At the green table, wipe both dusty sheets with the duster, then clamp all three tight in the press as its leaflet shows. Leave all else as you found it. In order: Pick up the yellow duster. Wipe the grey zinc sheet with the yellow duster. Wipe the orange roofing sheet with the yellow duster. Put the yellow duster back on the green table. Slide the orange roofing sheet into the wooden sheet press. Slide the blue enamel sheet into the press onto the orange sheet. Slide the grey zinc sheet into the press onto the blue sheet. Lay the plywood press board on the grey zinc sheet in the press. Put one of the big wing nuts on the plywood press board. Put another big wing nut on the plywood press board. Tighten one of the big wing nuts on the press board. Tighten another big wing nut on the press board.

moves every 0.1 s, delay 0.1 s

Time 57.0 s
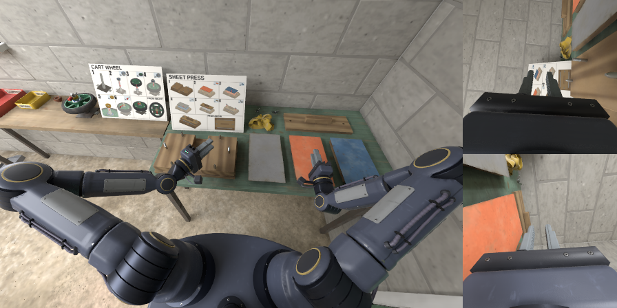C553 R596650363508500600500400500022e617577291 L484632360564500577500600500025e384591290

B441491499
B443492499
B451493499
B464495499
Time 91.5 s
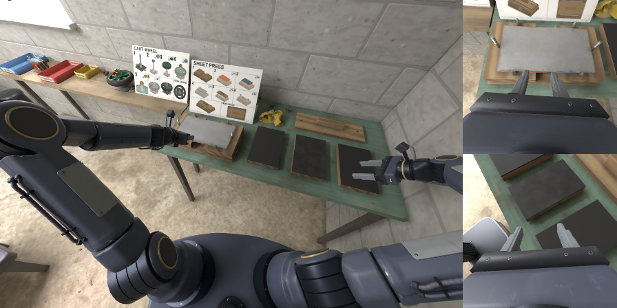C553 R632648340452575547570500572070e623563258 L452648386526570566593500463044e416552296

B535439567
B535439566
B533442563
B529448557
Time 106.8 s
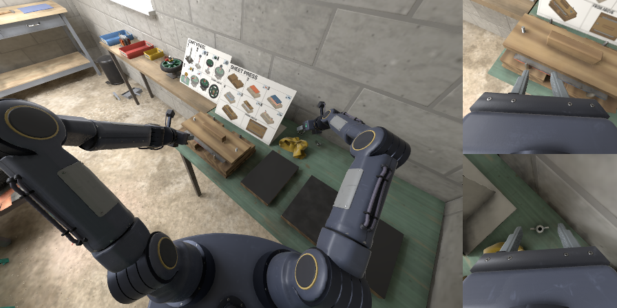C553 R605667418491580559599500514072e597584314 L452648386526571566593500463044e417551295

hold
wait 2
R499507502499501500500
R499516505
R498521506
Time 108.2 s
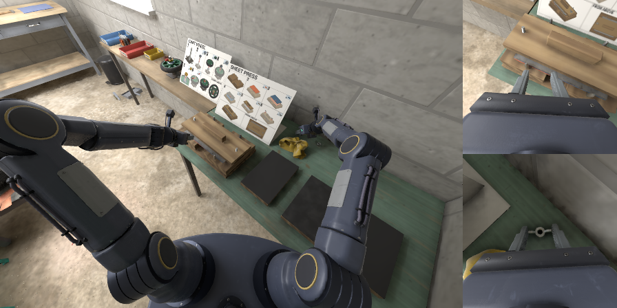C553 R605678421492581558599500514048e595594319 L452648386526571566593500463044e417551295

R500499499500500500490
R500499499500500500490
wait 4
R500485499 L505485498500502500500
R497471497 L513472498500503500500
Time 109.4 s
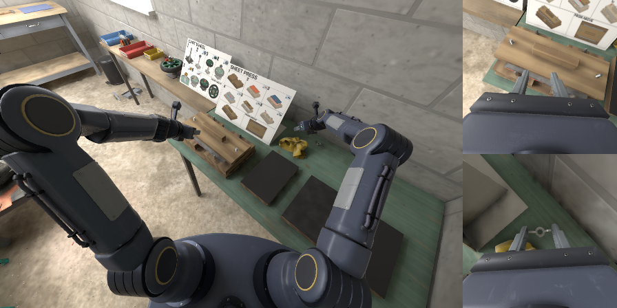C553 R596665416487580559598501521048e595581314 L463638385530571564591500458044e431543292

R453487468501493501500
R454488467501493501500
R454488466500493501500
R456489466500494501500
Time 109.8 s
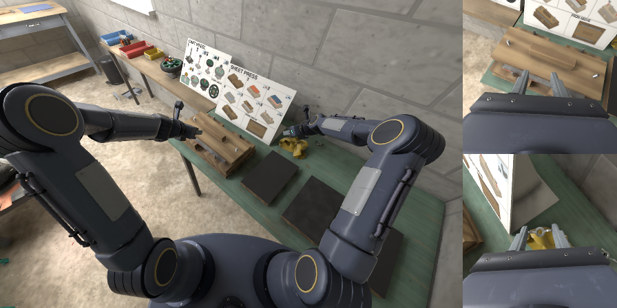C553 R577660402479578559595502531048e594568306 L464638385530571564591500458044e432542292

R456490467500495500500
R455490466500495500500
R455490465499495500500
R457490466499495499500
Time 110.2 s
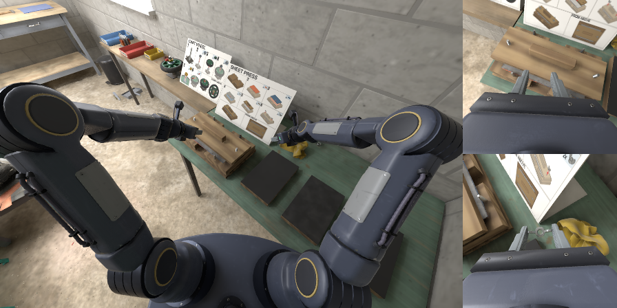C553 R559656389475578557592502538048e589557300 L464638385530571564591500458044e432542292

R457489466499495499500
R458488466499496499500
R461487466498497498500
R468488470497497497500
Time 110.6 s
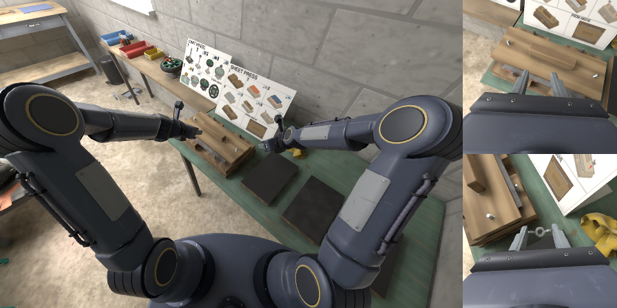C553 R541652374473579554590501544048e578548294 L464638385530571564591500458044e432542292

R481492482
R494496494
R500499499
hold
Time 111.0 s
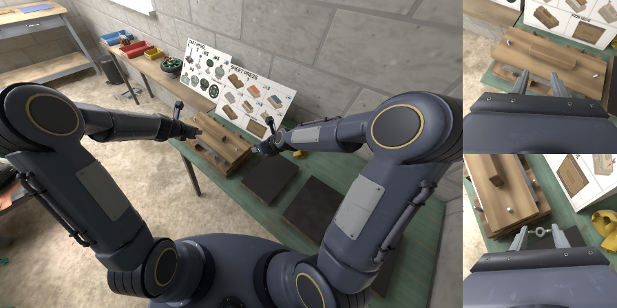C553 R534649369473581552589500545048e570543290 L464638385530571564591500458044e433542292

hold
B500502495
B501504486
B502508475
B503511464
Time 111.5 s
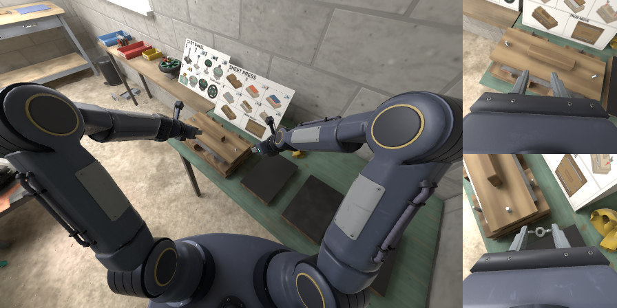C553 R534649369473581552589500545048e569542290 L464638385530571564591500458044e432542292

B504514454
B505517446
B505519439
B506521430
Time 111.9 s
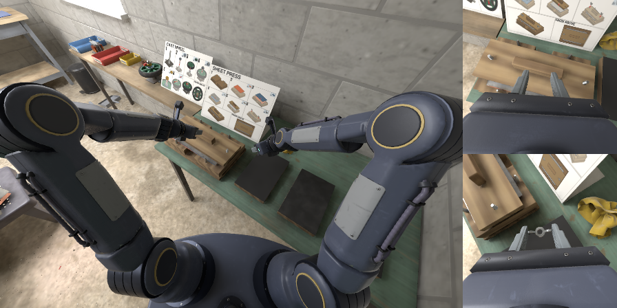C553 R534649369473581552589500546048e569543290 L464638385530571564591500458044e432542292

B506522426
B507524421
B507525419
B508526416
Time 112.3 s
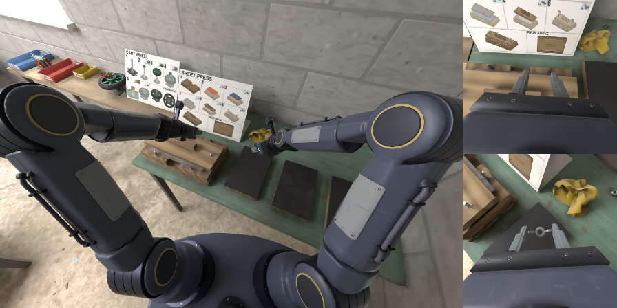C553 R534649369473581552589500546048e570543290 L464638385530571564591500458044e432542292

B507526415
B507525418
B507524420
B507523426
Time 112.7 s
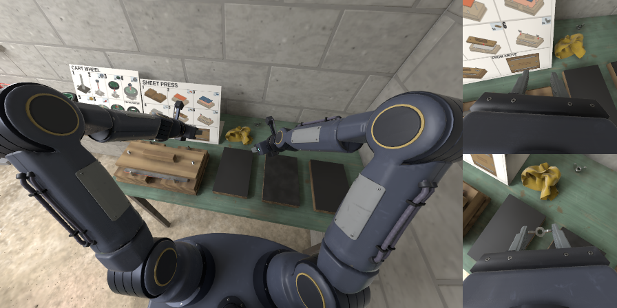C553 R534649369473581552589500545048e570543290 L464638385530571564591500458044e433542292

B506522430
B505519437
B505517443
B504514453
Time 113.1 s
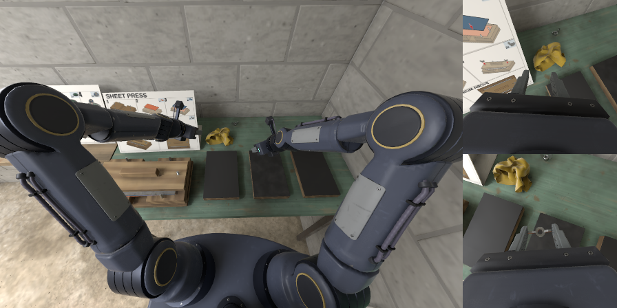C553 R534649368473581552589500545048e570543289 L464638385530571564591500458044e433542292

B503512463
B502509473
B501505484
hold
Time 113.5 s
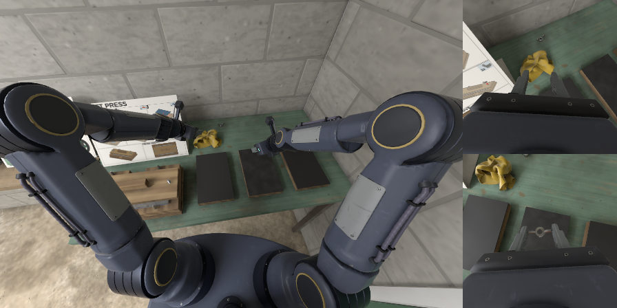C553 R534649368473581552589500546048e570543289 L464638385530571564591500458044e433542292

hold
hold
hold
L507506508501494498528
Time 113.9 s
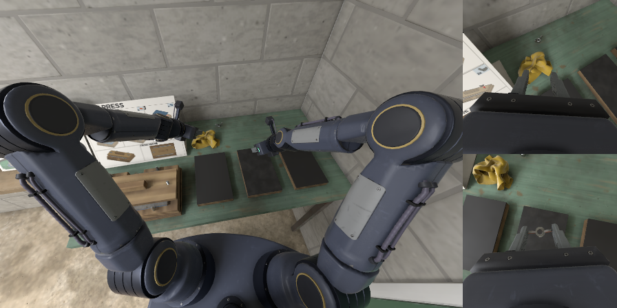C553 R534649368473581552589500546048e570542290 L464638385530571564591500458044e432542292

L514513518502487496500
L518518527500484496500
L519518534499483496500
L523517538499484497500
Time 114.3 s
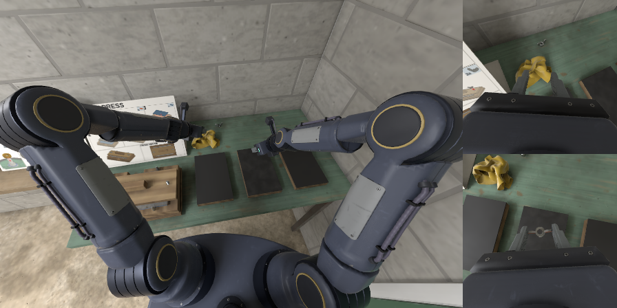C553 R534649369473581552589500546048e570543290 L468643392523569568596496471049e430548300

L521517538498484498500
L520517539497484499500
L519517540496485500500
L518518540496485501500
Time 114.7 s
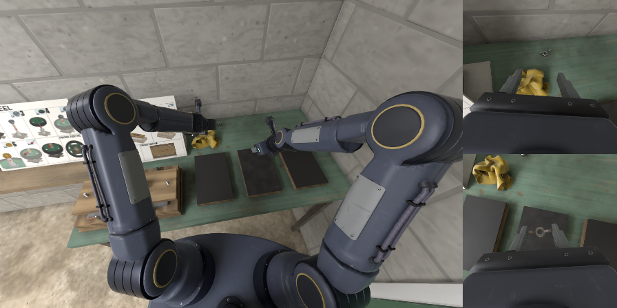C553 R534649368473581552589500545048e569542289 L476651408509571570600493494072e444557315

L517518539495485501500
L515518537495485501500
L513519535494485502500
L510519529494485503500
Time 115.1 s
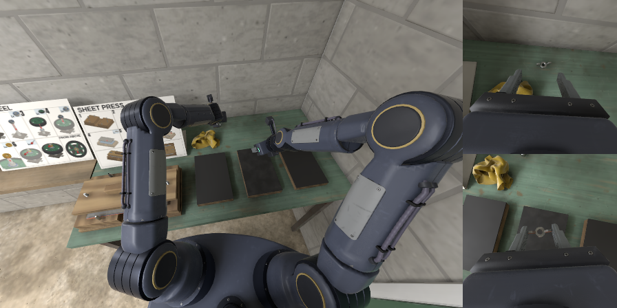C553 R534649368473581552589500545048e569542289 L483659425494576564598494516072e454573328

L506519522494486503500
L502511511497492502500
hold
L500497500
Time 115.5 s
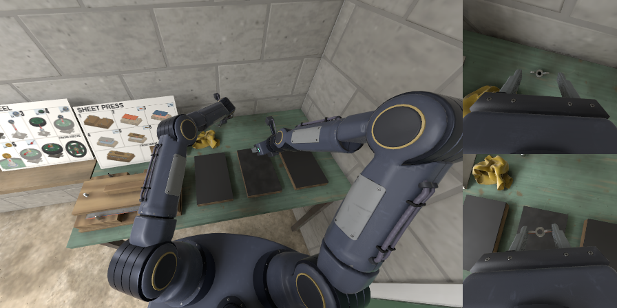C553 R534649368473581552589500545048e569542289 L486667434480581555594500534072e465592335

hold
L500501500500500500500
L498507503
L497515507
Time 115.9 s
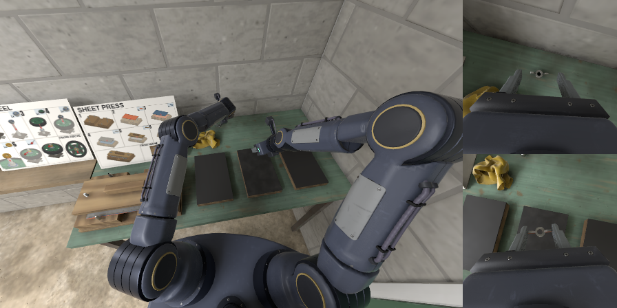C553 R534649368473581552589500546048e569542289 L486667434480581555594500534072e465592335

L497521508
L497521507
L498516504
L498511501501500500460
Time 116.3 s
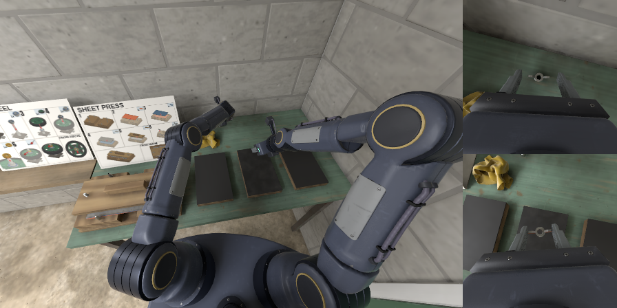C553 R534649368473581552589500546048e569542289 L485674438480581555594500534072e467601337

L499505500501499500460
L499502499500500501460
hold
L500499499500500500460
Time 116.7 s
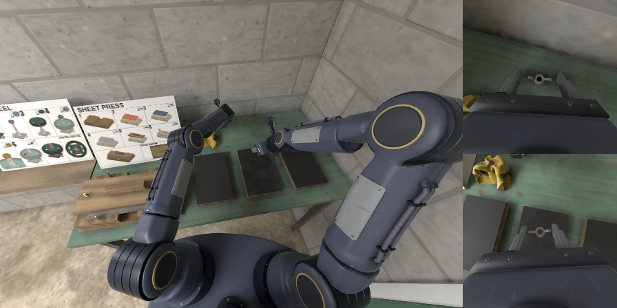C553 R534649368473581552589500546048e569542289 L485678438480581555594500535069e467604338

L500498499500499500460
L500499499500500500490
L500499498500500500490
L499499498500500500490
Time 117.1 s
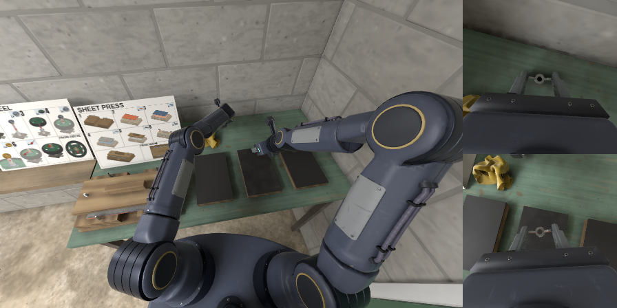C553 R534649368473581552589500546048e569542289 L485678438479581555594501535048e468605338

hold
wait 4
L500498498
hold
hold
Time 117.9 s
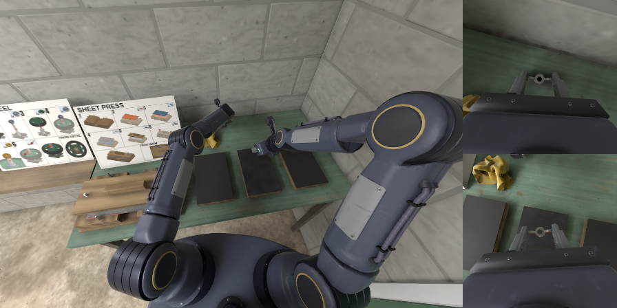C553 R534649368473581552589500546048e569542289 L485678438479581555594501535048e468604338

hold
L500484499
R498499498500499500500 L500472497501501500500
R492498495500494500500 L498472487502505502500
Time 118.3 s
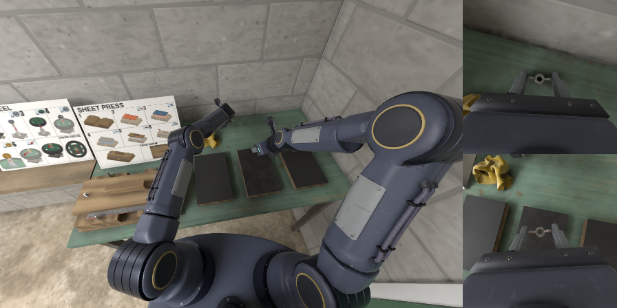C553 R534649368473581552589500546048e569542289 L485676438479581555594501535048e467603337

R485497492499490499500 L496485475503509505500
R479496490499486499500 L493490466503511507500
R470495488499483499500 L490490459503514508500
R464495485499482499500 L487488454503516508500
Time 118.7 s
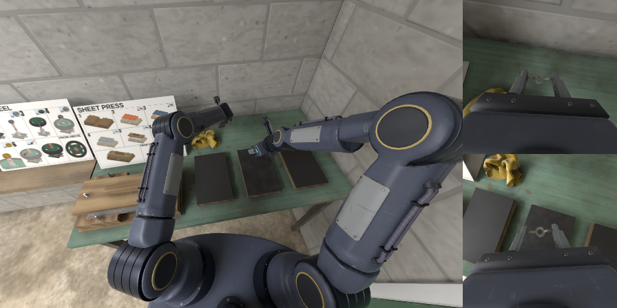C553 R529648366468582547582500557048e571543289 L483668430481577560597505524048e462585333

R459495483499481500500 L482488450503516508500
R458495483499481500500 L479488450502516508500e493456472
R458496483499480500500 L476488451501515507500
R456496483499480500500 L473487451500515506500
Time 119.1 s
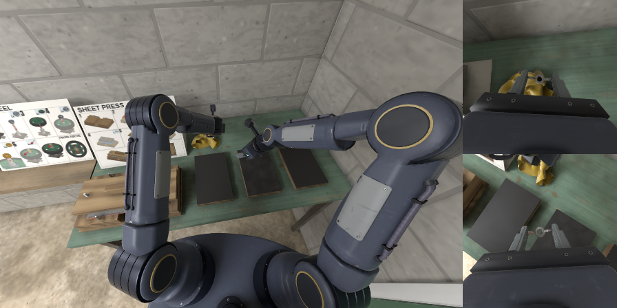C553 R513647360457583536565500576048e571544291 L477663411487572568599516502048e458564323

R456497482499481501500 L470487453499514505500
R456496483499481501500 L469486456499513504500
R457497483500481501500e492512517 L467485459498512502500
R458498483500481501500 L465485461497511502500
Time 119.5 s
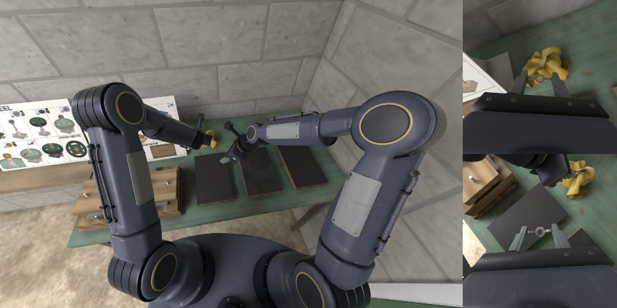C553 R495645353449583521541502591048e567547296 L465657391496572569596523482048e445552310

R459498483500481501500 L463485463497510501500
R458498483499480501500 L461484463497510501500
R459499484500481501500 L460485465496508500500
R460499484500481501500 L459485467496507499500
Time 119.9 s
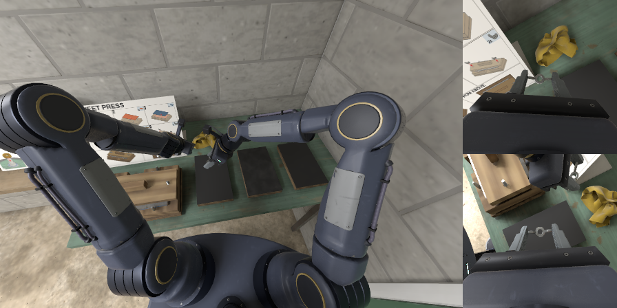C553 R477645346445583506514502599048e562552303 L450651376505575566591523467048e430544294

R461500484500481502500 L456485468495506498500
R463501484500481502500 L456486469495505498500
R465502485500481502500 L455487470495504497500
R466502485501481501500e476523516 L454488470495503497500
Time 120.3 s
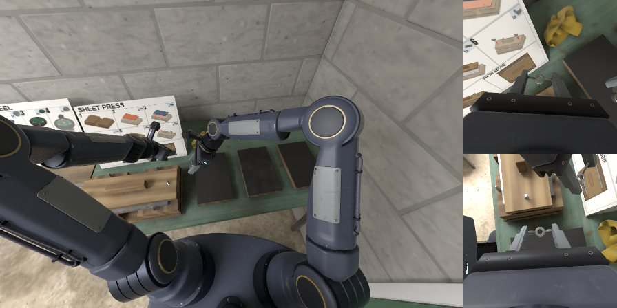C553 R461645340444582490486503599048e553559310 L433645362513579560589518457048e423540275

R468504486501481501500e475524515 L454489471495501497500
R471506487501481502500 L454490472496500497500
R475509488501481502500 L452491471496499496500
R482510491501484502500 L454493471496499496500
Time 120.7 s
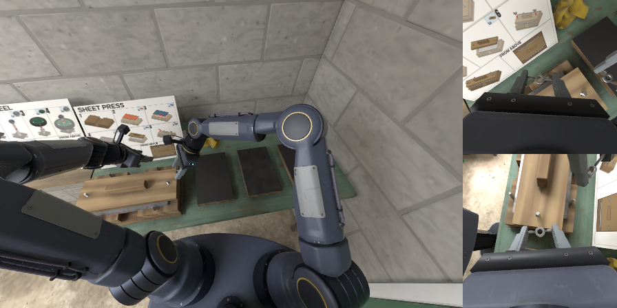C553 R447647334447581475459501591048e542568316 L414641350518582554588511454048e423538266

R491506494501490501500 L453495470496497496500
L453497470497496496500
R501499499500500500500 L454499469498495496500
L454502468498494497500
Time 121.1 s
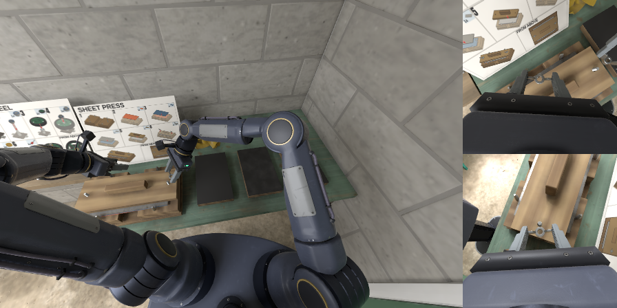C553 R442650332451581468445500584048e537574318 L394639338521583551590503457048e422538265

L455505468499492497500
L457508468500491498500
L458512466502490499500
L462516466502490500500
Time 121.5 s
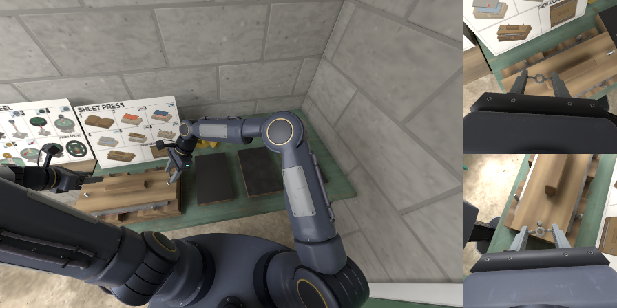C553 R442650332451581468445500584048e537574318 L375641324520583552594498467048e417541267

L469518470503490501500
L478516477503491501500
L489510487
L497503495
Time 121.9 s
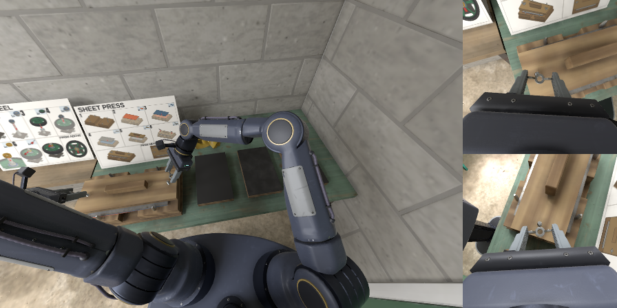C553 R443650332451581468445500584048e537574318 L362649313512581557598499480048e410546269

L501499499500500501500
hold
hold
hold
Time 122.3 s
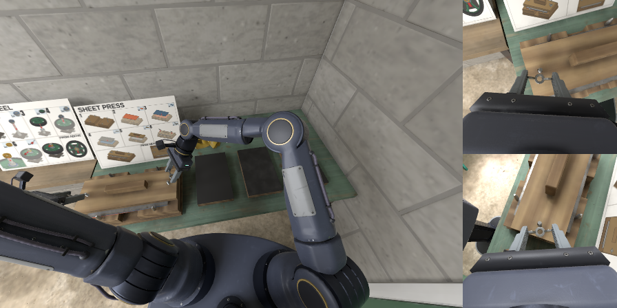C553 R443650332451581468445500584048e537574318 L361649311510581558598500482048e409546269

hold
R502498499 L502499500
hold
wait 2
R496501495 L502500505
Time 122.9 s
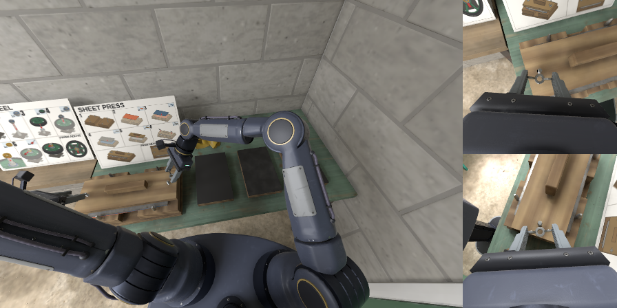C553 R443650332451581468445500584048e538574318 L361650312511581558598500482048e409546269

R491502492 L503501510
R488502491501500499500 L504502513
R490501492 L504502512
R494503494 L503503508
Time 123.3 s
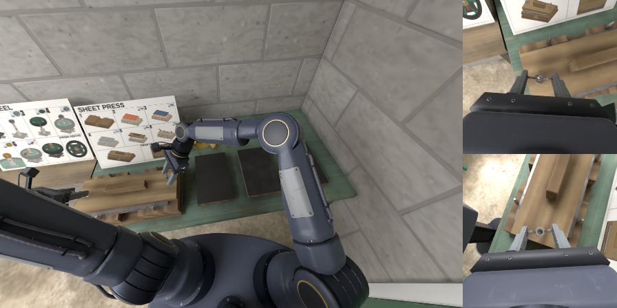C553 R439651330452582468445500584048e535574318 L362650316511581558598500482048e409546269

R499505497 L501504502501500501500
R501506499 L501506500
R501506499 L501507499
R501507499 L501507499e494505499
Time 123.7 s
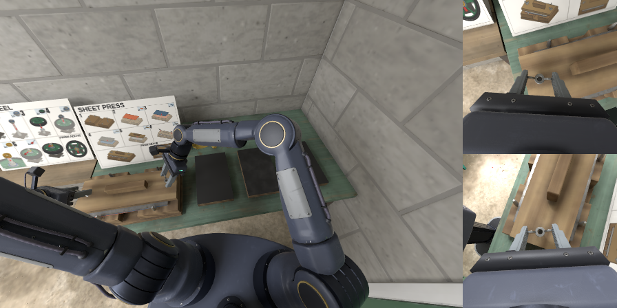C553 R438653329452582469445500584048e533575318 L362653318510581558598501482048e408547270

R501507499 L501506498
R501504499 L501504499
hold
L501499499500500500500
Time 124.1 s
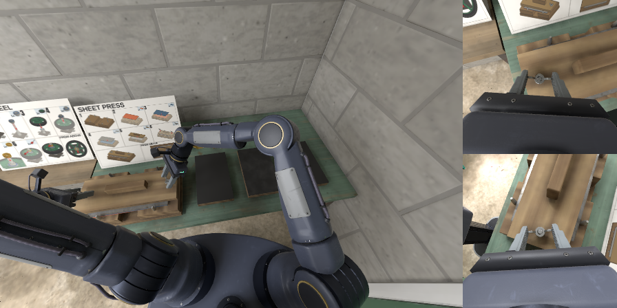C553 R438656329451582469446500584048e533576318 L362655318510581558598501482048e406548270

hold
R501500498500500500514 L501499499500500500514
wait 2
R501501498 L500500499
R501499499501499499500 L501499499499501500500
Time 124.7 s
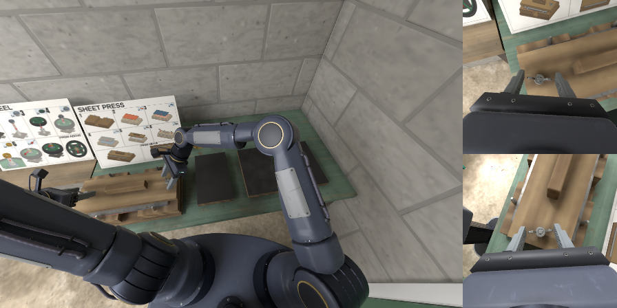C553 R438656328451582469446500584062e533576318 L362656318510581558598501482062e406549270

R500495499504496495500 L501495500495504502500
R499490498508493492500 L502490501490507504500
R499488498510491490500 L502488501486509506500
R500487498511491490500 L502488500485509506500
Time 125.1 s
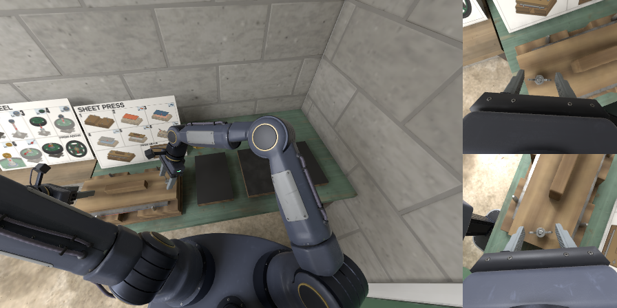C553 R437654328460587472440498580062e529574316 L363653318511586550597502475062e408547271

R501489497511491489500 L503490500486509506500
R502492494511491489500 L507492499486509506500
R504496491510491489500 L513496498486509506500
R506499489510491490500 L517498498486509506500
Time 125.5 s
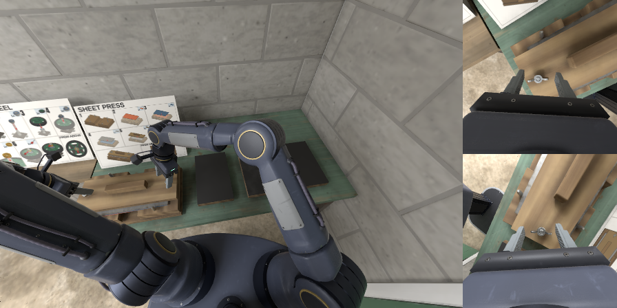C553 R438650327477596482429497571062e520569308 L364650318508595529592504462062e413544273

R507500488510491490500 L519500497486509505500
R507501488511491489500 L518501497486510505500
R506508491510491490500 L513508496487509505500
R504515495508492492500 L507515496489508505500
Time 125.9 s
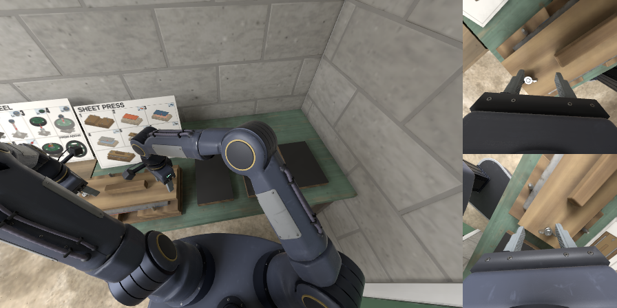C553 R440651323494600494420498561062e514565301 L371651318504600509586502449062e417542275

R503513499505495495500 L503512498493505503500
hold
hold
hold
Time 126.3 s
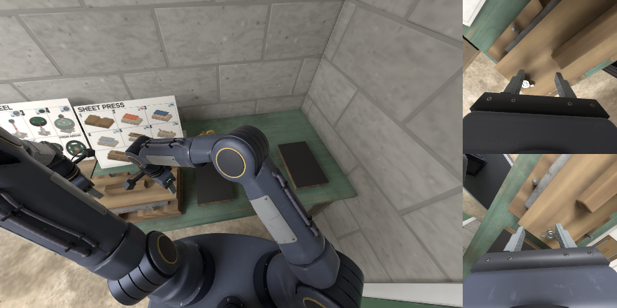C553 R441655322500600500417500556062e510566298 L372655317500600500583500444062e417544279

R502499510500497500500e501508508 L508499491500501500500
R506499522500494500500 L513500482499502500500
R515500526500493500500 L508500474499503501500
R522499520500492500500 L496499472500503500500
